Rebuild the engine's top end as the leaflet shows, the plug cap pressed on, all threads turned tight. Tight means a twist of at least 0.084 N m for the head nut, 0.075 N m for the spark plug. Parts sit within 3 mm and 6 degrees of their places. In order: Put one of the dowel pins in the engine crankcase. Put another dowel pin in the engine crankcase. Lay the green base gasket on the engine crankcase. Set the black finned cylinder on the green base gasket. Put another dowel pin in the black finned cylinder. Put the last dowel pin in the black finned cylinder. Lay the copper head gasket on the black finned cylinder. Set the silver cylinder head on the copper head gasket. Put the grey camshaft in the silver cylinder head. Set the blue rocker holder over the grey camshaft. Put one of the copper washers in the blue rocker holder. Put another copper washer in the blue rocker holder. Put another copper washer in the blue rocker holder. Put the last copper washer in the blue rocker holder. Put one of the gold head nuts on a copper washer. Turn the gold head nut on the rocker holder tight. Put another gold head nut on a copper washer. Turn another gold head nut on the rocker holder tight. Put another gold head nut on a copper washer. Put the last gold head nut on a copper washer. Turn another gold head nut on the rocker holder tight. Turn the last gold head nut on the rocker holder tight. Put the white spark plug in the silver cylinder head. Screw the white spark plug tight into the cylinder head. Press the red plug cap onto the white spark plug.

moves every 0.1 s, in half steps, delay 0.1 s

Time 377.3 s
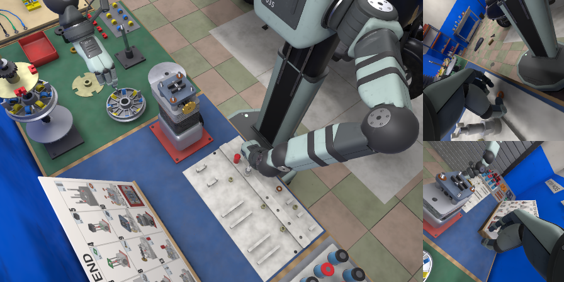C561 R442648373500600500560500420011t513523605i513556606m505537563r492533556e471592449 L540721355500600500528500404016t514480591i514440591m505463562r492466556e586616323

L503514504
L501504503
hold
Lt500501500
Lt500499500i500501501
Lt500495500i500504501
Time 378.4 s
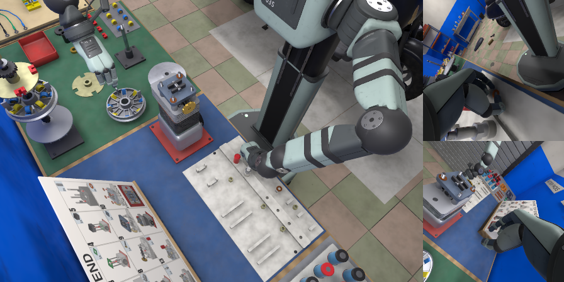C561 R442648373500600500560500420011t513523605i513556606m505537563r492533556e471592449 L540723356500600500528500404008t514476590i515446591m505463562r492466556e584618323

Lt500497500i500504501
Li500504501
Lt500501500i500499500
Lt500499499i500502499r500500499
Lt501497499i501503499m500500497r500500497
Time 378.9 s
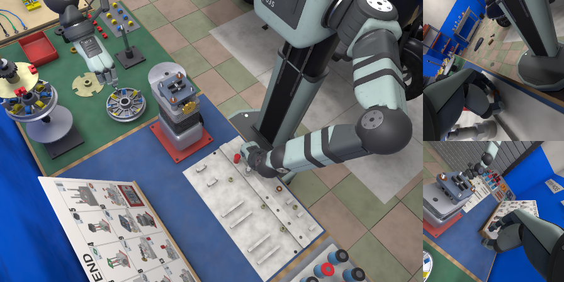C561 R442648373500600500560500420011t513523605i513556606m505537563r492533556e471592449 L540723356500600500528500404006t514475590i515449591m505463562r492466556e584618323

L503500499
L503492499
L503486499t500496499i500504499m500500497r500500498
L502486501r500500498
hold
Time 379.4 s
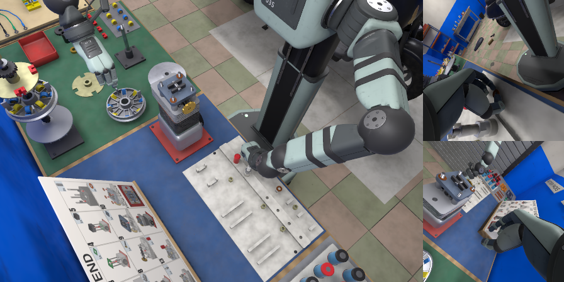C561 R442648373500600500560500420011t513523605i513556606m505537563r492533556e471592449 L540722355500600500528500404006t514475591i515449591m505463558r492466552e585617323

Lt501495498m500500497r500500498
hold
L501494503
L501474503i501504498m500499499r500499499
L498450504500498500500
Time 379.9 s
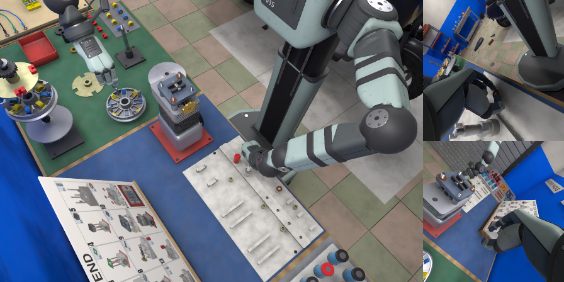C561 R442648373500600500560500420011t513523605i513556606m505537563r492533556e471592449 L540720356500600500528500404006t515474591i515449591m505463555r492466550e585617323

L487426507500488500500
L477414510500478500500
L468418515502470501500r500499499e534476504
L461430518502466501500e528486503
L458436516500464500500
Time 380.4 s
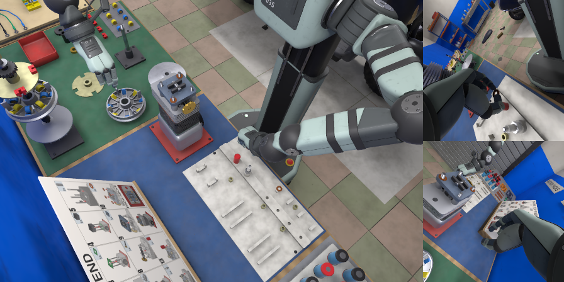C561 R442648373500600500560500420011t513523605i513556606m505537563r492533556e471592449 L534701358500600501545501411006t515474591i515449591m505462554r492465549e594607323

L458438516500462500500
L457438518500462500500
L459436519500464500500
L459436517500464500500
L459438517502462501500
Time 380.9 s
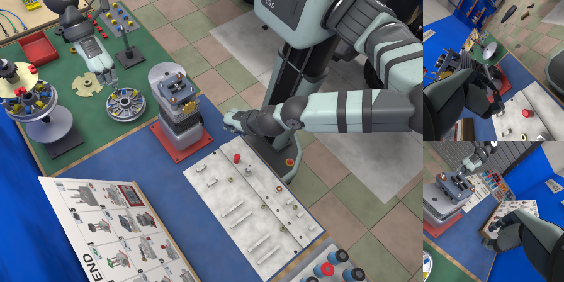C561 R442648373500600500560500420011t513523605i513556606m505537563r492533556e471593449 L523684362500600500572500431006t515474591i515449591m505462554r492464548e597602324

L459438517502462501500
L461440518500466500500
L468450515500470500500
L471458512500474500500e478478509
L470456514500472500500
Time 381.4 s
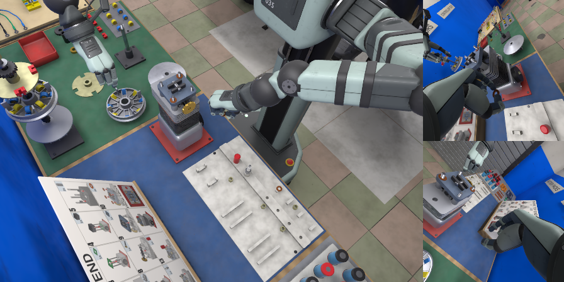C561 R442648373500600500560500420011t513523605i513556606m505537563r492533556e471593449 L513669365500600501590500457006t515474591i515449591m505462554r492464548e593593327

L468452515500470500500
L468458515500470500500
L468466515499472502500
L468470515499470502500
L465472516500468500500
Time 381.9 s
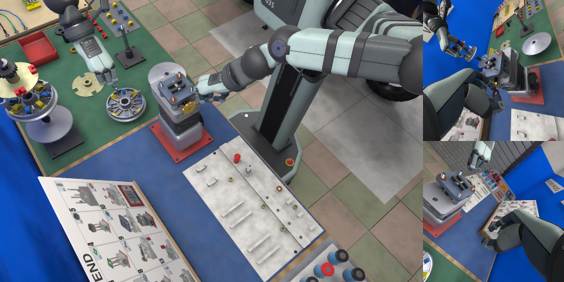C561 R442648373500600500560500420011t513523605i513556606m505537563r492533556e471593449 L504659368499600500598501482006t515474591i515449591m505462554r492464548e586584332

L465476516500470500500
L468478515500472500500
L470480514500472500500
L470482514500472500500
L473486513500474500500
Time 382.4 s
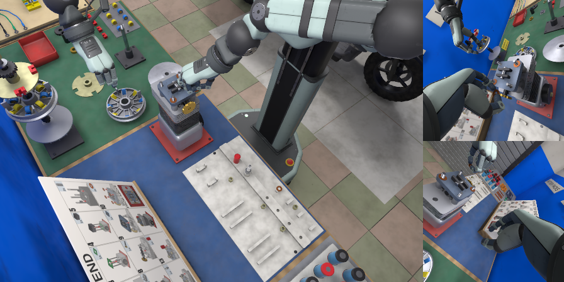C561 R442648373500600500560500420011t513523605i513556606m505537563r492533556e471593449 L494653372500600500600500510006t515474591i515449591m505462554r492464548e574575341

L476490512500476500500
L474494511499474502500
L471496512499472502500
L468500513500470500500e447500538
L466504514500468500500
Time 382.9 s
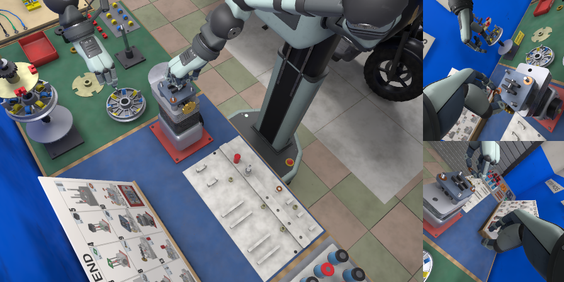C561 R442648373500600500560500420011t513523605i513556606m505537563r492533556e471593449 L486651375500600500594500535006t515474591i515449591m505462554r492464548e563571351

L465508516500468500500
L465510516500466500500
L468510515500468500500
L471510512500472500500
L472510510500472500500
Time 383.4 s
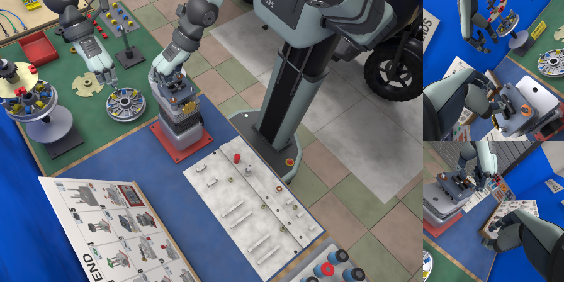C561 R442648373500600500560500420011t513523605i513556606m505537563r492533556e471592449 L476654378500600500579500561006t515474591i515449591m505462554r492464548e548572364

L472512510500474500500
L483508507499484502500
L496502503499494502500
hold
hold
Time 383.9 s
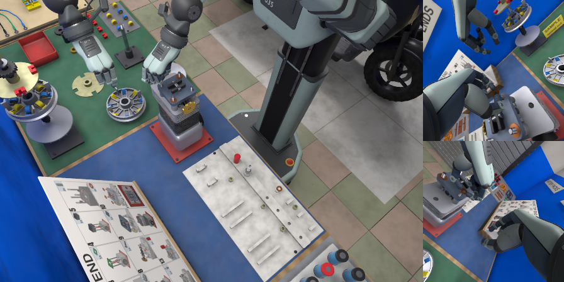C561 R442648373500600500560500420011t513523605i513556606m505537563r492533556e471592449 L471656380500600500569500573006t515474591i515449591m505462554r492464548e540575373

hold
L504498500
L505498498
hold
hold
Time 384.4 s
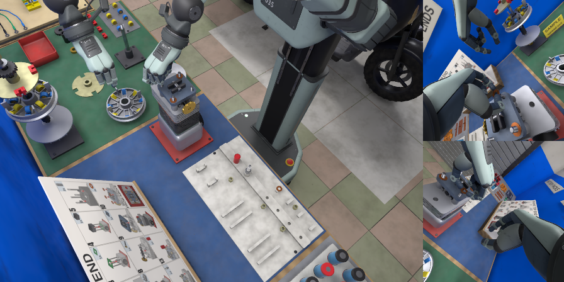C561 R442648373500600500560500420011t513523605i513556606m505537563r492533556e471592449 L472656380500600500569500572006t515474591i515449591m505462554r492464548e540575373

hold
L505506503501500498500
L505514503
L504516502
L502512501
L503506499
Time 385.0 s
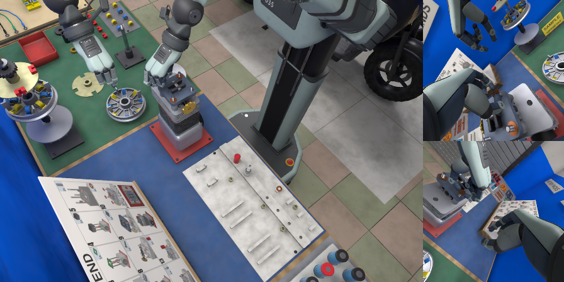C561 R442648373500600500560500420011t513523605i513556606m505537563r492533556e471592449 L472659380501600500569499572006t515474591i515449591m505462554r492464548e540576373

hold
hold
hold
L504510502
L504520502
hold
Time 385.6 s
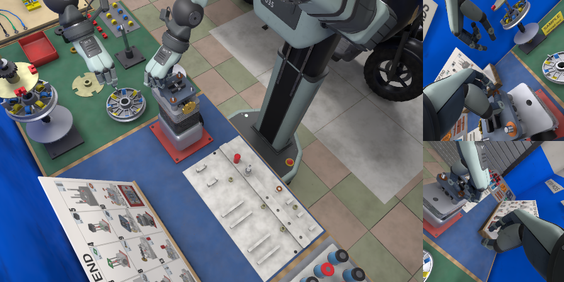C561 R442648373500600500560500420011t513523605i513556606m505537563r492533556e471592449 L472660380501600500569499573006t515474591i515449591m505462554r492464548e539577373

L503504499
hold
hold
Lt500497499i500503499
Lt500499500i500501500
Lt500501500i500499500
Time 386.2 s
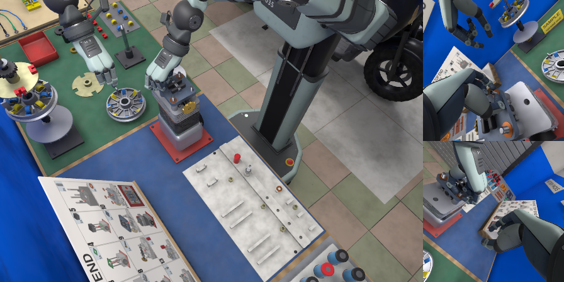C561 R442648373500600500560500420011t513523605i513556606m505537563r492533556e471592449 L472662380501600500569499572006t514474591i515449591m505462554r492464548e538578373

hold
Lt500501500i500498500
Lt500504500i500495500m500501503r500501503
Lt500505501i499493500m500500505r500501504
Lt500504500i499495500m500500505r500501505
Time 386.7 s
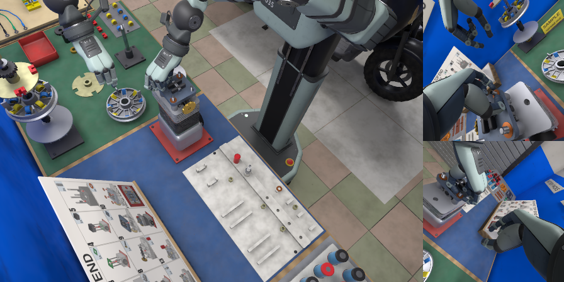C561 R442648373500600500560500420011t513523605i513556606m505537563r492533556e471592449 L472662380501600500569499572009t514476591i515447591m505463555r492465549e538578373

Lm500500505r500501504
Lr500501503
L504496502
L504478502m500500501r500500501
L504460500
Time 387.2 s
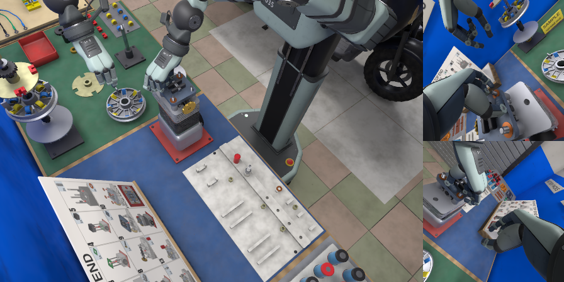C561 R442648373500600500560500420011t513523605i513556606m505537563r492533556e471592449 L472662380501600500569499572015t514480591i514442592m505463561r492467555e538578373

L505456498
L509464496500502500500
L522478489500506500500
L533490484500512500500
L542496476500516500500
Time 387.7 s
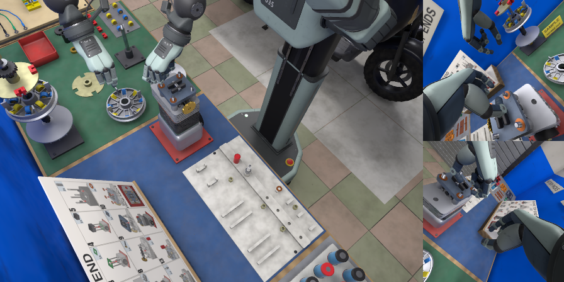C561 R442648373500600500560500420011t513523605i513556606m505537563r492533556e471592449 L474653379501600500570499571015t514480591i514442592m505463562r492466555e543573371

L545496474500516500500e538496448
L546498477500516500500
L544498480500516500500
L539500482500514500500
L537502481500514500500
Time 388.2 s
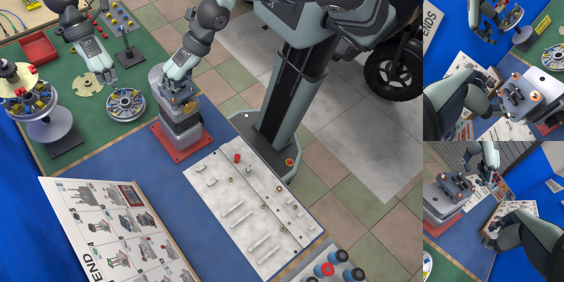C561 R442648373500600500560500420011t513523605i513556606m505537563r492533556e471593449 L485653373501600500580499560015t514480591i514442592m505463562r492466555e554570359

L541510478500516500500
L547518475500518500500
L547520475500516500500
L543518477500516500500
L540520480500516500500
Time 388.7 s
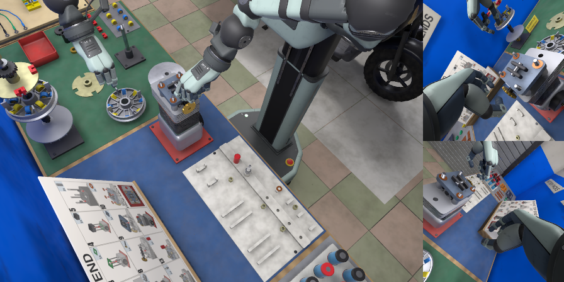C561 R442648373500600500560500420011t513523605i513556606m505537563r492533556e471593449 L495656367500600500588500547015t514480591i514442592m505463562r492466555e566572348

L539522482500514500500
L539522482500514500500
L537524481500514500500
L550538474500518500500e559552447
L565552466500524500500e586574439
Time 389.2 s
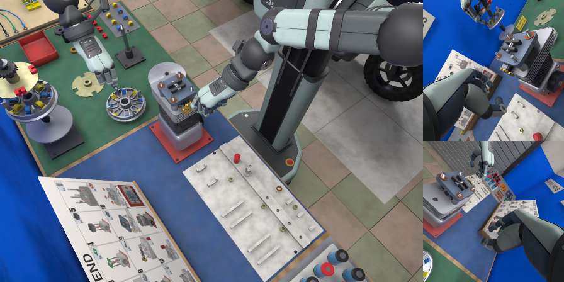C561 R442648373500600500560500420011t513523605i513556606m505537563r492533556e471593449 L505662361500600500594500534015t514480591i514442592m505463562r492466555e577578338

L576560458500528500500
L581564457500530500500
L581564457500532500500
L582566459500532500500
L579564460500532500500
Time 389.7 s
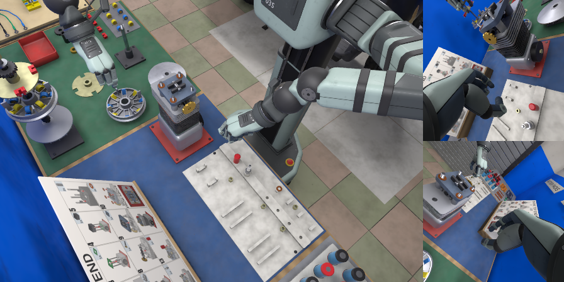C561 R442648373500600500560500420011t513523605i513556606m505537563r492533556e471593449 L525678350500600501600500509015t514480591i514442592m505463562r492466555e607601326

L579564460498532499500
L578564457498532499500
L578564457500532500500
L580564458500532500500
L577562461498532499500
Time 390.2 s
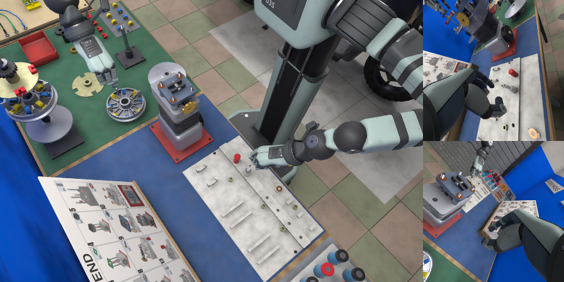C561 R442648373500600500560500420011t513523605i513556606m505537563r492533556e471593449 L546696338499600501598501480015t514480591i514442592m505463562r492466555e634622333

L565552466498528499500
L549538476498520499500
L526520489498510499500
hold
hold
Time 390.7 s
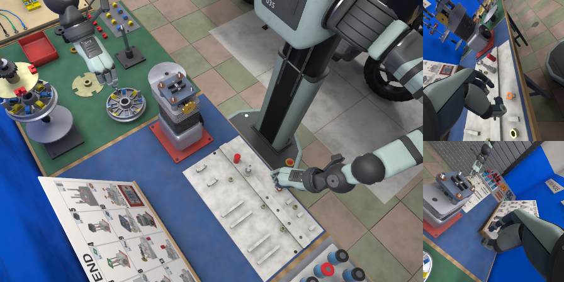C561 R442648373500600500560500420011t513523605i513556606m505537563r492533556e471593449 L560708330500600501592501460015t514480591i514442592m505463562r492466555e639627337

L501496503
hold
L501502503t500501500i500498500
L497520505
L495538506
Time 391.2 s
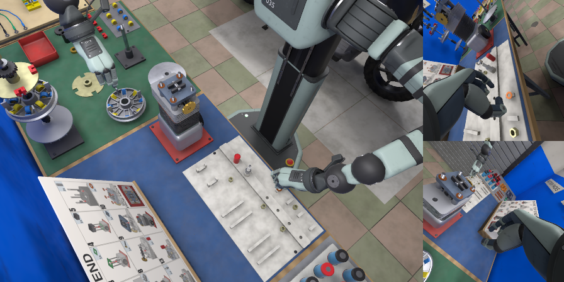C561 R442648373500600500560500420011t513523605i513556606m505537563r492533556e471593449 L560709330500600501592500460015t514480591i514442592m505463562r492466555e638627337

L497544505
L499542506
L500534504
L501526503
L501514503
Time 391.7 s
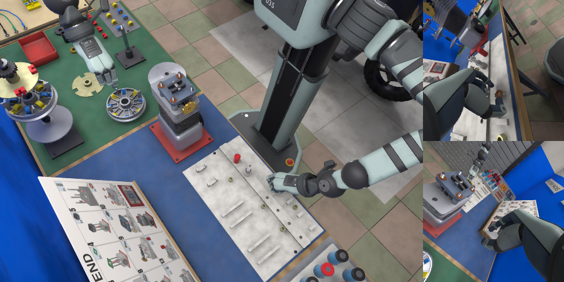C561 R442648373500600500560500420011t513523605i513556606m505537563r492533556e471593449 L559720331500600501592500460016t514481591i514440592m505463562r492466555e629622330

hold
hold
hold
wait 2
L500496504
L497496505
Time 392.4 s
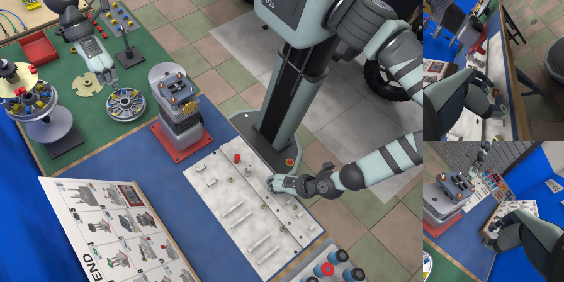C561 R442648373500600500560500420011t513523605i513556606m505537563r492533556e471593449 L559722331500600501592500460016t514481591i514440592m505463562r492466555e627621329

hold
L501498503
hold
Lt500498500i500502500
Lt500495500i500505500
hold
Li500505500
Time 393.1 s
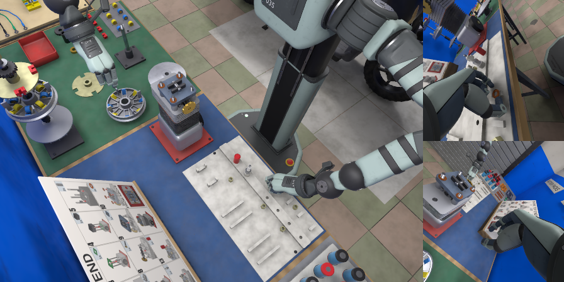C561 R442648373500600500560500420011t513523605i513556606m505537563r492533556e471593449 L559722331500600501592500460014t514479591i514442592m505463562r492466555e626621329

Li500505500
Lt500499500i501505500
Lt500498500i501505500
Lt500497500i500505500
Lt500500499i500501499
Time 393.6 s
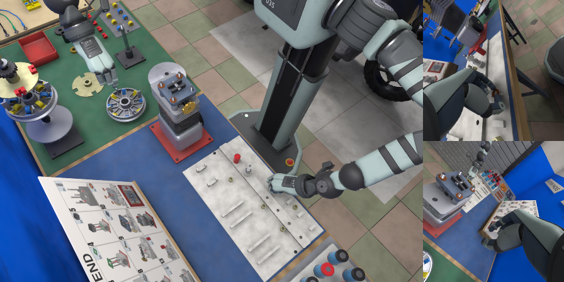C561 R442648373500600500560500420011t513523605i513556606m505537563r492533556e471593449 L559722331500600501592500460007t514475591i515449592m505463562r492466555e626621329

Lt500498498i500503498m500500499r500500499
L501496503t501497498m500500497r500500497
L501488503t501496499i501504499
L501480503m500500497
Lt501496499m500500497r500500498
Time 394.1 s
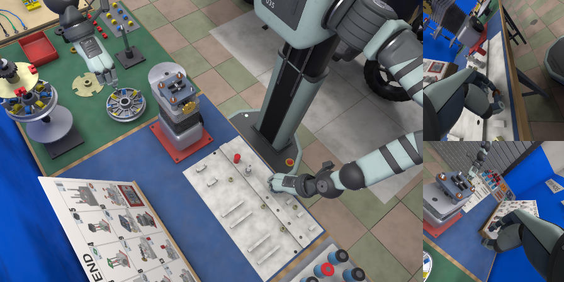C561 R442648373500600500560500420011t513523605i513556606m505537563r492533556e471593449 L559721331500600501592500460005t515475590i515451591m505463560r492466553e627621330

L501492503t500495498i500504498r500500498
Lm500500497r500500498
hold
L501496503t501495498m500500498r500499498
L500484504
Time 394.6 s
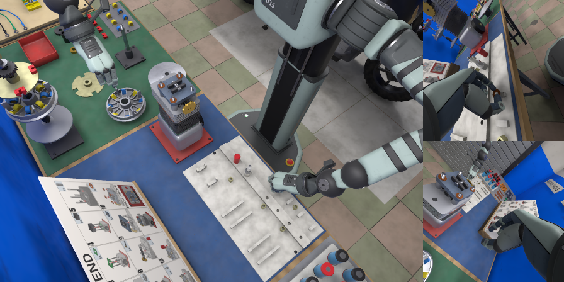C561 R442648373500600500560500420011t513523605i513556606m505537563r492533556e471593449 L559719331500600501592500460005t514475591i515451592m505463555r492466550e629622331

L496468507
L480452517500492500500
L462442525500482500500
L443434536498476499500
L433430542498472499500
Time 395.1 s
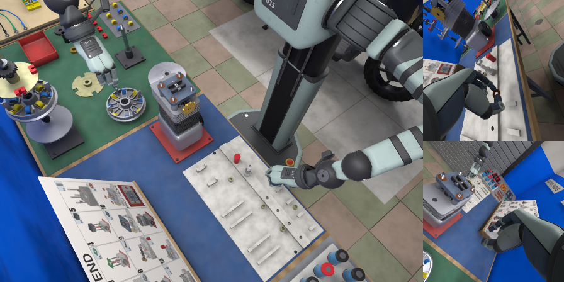C561 R442648373500600500560500420011t513523605i513556606m505537563r492533556e471593449 L555710334500600501594501466005t514475591i515451592m505463554r492465549e634624334

L428428544500470500500
L430430545502470501500
L430430545501470503500e429444472
L430430545499470502500e412434474
L430430547500470500500
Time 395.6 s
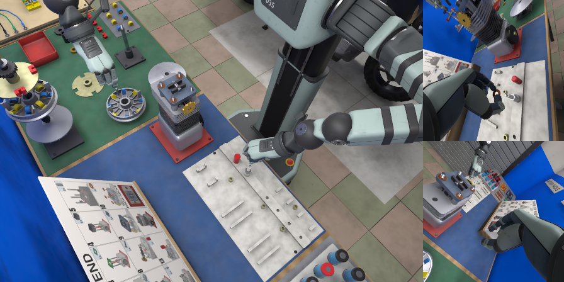C561 R442648373500600500560500420011t513523605i513556606m505537563r492533556e471593449 L536691344500600500600500492005t514475591i515451592m505463554r492465549e622613328

L429428546502468501500
L429428549502468501500
L433428551500468500500
L435428552500468500500
L434430554502468501500
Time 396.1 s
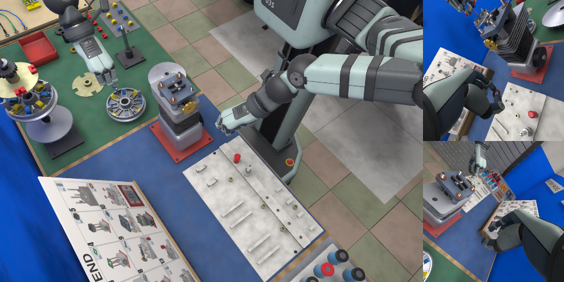C561 R442648373500600500560500420011t513523605i513556606m505537563r492533556e471593449 L517673356500600500598500521005t514475591i515451592m505463554r492465549e591588329

L435432556502468501500e401424582
L435434556500468500500e412438587
L439442552500470500500
L447452545500472500500
L463472533500478500500
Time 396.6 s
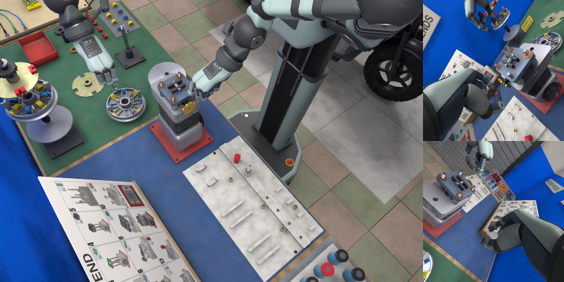C561 R442648373500600500560500420011t513523605i513556606m505537563r492533556e471592449 L499655370500600500588500548005t514475591i515451592m505463554r492465549e567568352

L475494523500486500500
L485516515502492501500
L491524509501494503500
L495516504
L501506503
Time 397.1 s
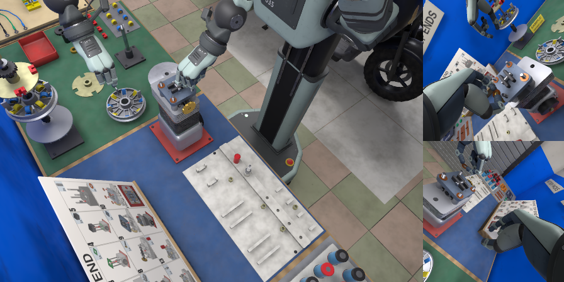C561 R442648373500600500560500420011t513523605i513556606m505537563r492533556e471592449 L492655376500600500581500559005t514475591i515451592m505463554r492465549e557566362

L504500502500500500500
hold
L504500500
L504506500
L504514500498500499500
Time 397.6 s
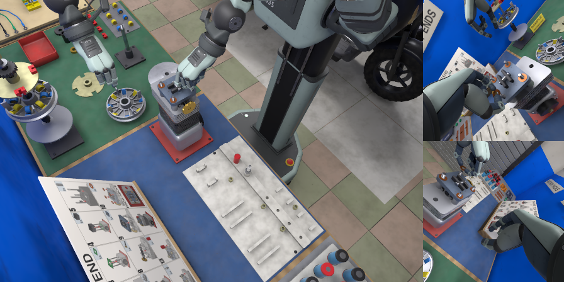C561 R442648373500600500560500420011t513523605i513556606m505537563r492533556e471592449 L492656377500600500580500559005t514475591i515451592m505463554r492465549e556567362

L504516500
L504512500
L504506502
hold
hold
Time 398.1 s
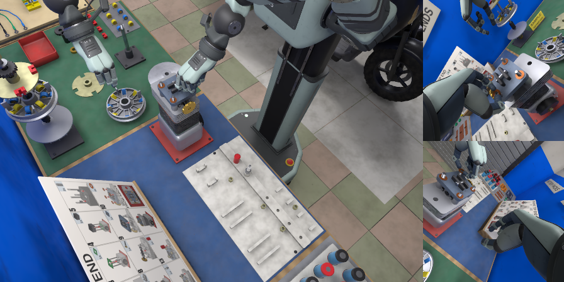C561 R442648373500600500560500420011t513523605i513556606m505537563r492533556e471592449 L492659377501600499580500559005t515475591i515451591m505463554r492465549e554568362

hold
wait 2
L505500498
hold
hold
L505512498
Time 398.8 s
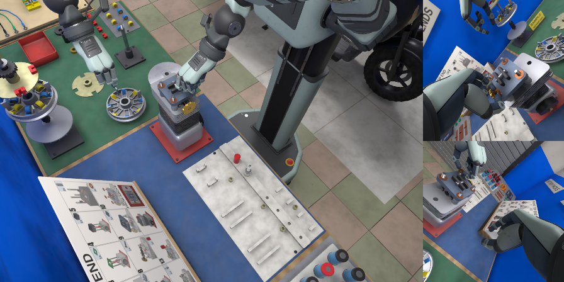C561 R442648373500600500560500420011t513523605i513556606m505537563r492533556e471592449 L492659377501600500580500559005t515475591i515451591m505463554r492465549e554568362

L505520498
L505516498
hold
hold
hold
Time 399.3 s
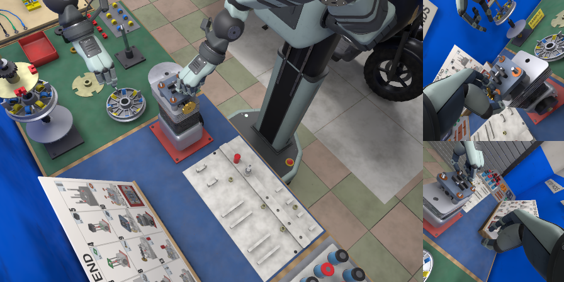C561 R442648373500600500560500420011t513523605i513556606m505537563r492533556e471592449 L492662376501600499580500559005t515475591i515451591m505463554r492465549e552569362

Lt500497499i500502500
Lt499500500i500501500
Lt500501500i500499500
hold
Lt500502500i500499500
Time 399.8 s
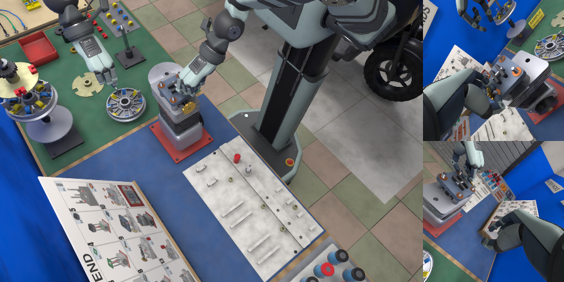C561 R442648373500600500560500420011t513523605i513556606m505537563r492533556e471592449 L493662376501600499580500559006t515475591i515450592m505463554r492465549e552569362

Lt500502500i500498500
L502500501t499506501i499494500
Lt499507500i499490500m500501504r500501503
Lm500500505r500501505
Lt500500499i499494500m500500505
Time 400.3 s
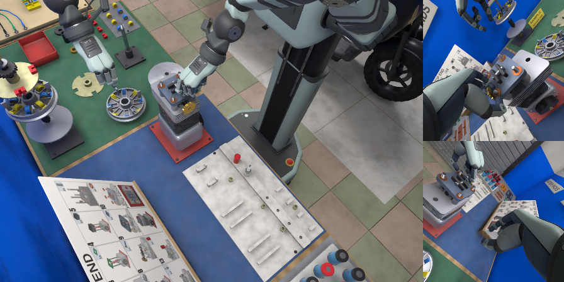C561 R442648373500600500560500420011t513523605i513556606m505537563r492533556e471592449 L493662376501600499580500559014t514481591i515445591m505463555r492466549e552570362

L502492501t500497499i499496500m500500504r500500504
L502480501t500497500m500500503
L502470501i500501500
L504468502i500503500
L504476502
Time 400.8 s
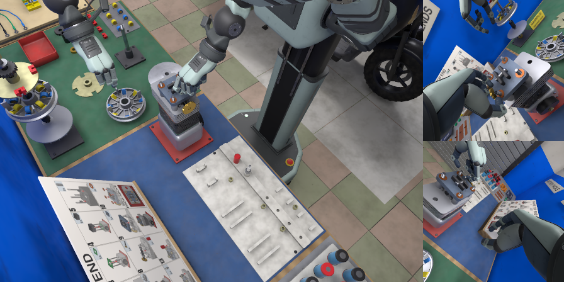C561 R442648373500600500560500420011t513523605i513556606m505537563r492533556e471592449 L493659376501600500580500559016t514480590i514439591m505463562r492466555e554568362

L502488501
hold
hold
hold
hold
